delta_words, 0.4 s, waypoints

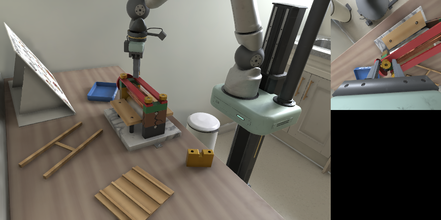R -81 337 844, 0 100 0, 1 0 -100, 36. Base. Camera 506, 4 50 86, 100 -8 0

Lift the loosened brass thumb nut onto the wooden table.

R right 0 cw 47 B500500500
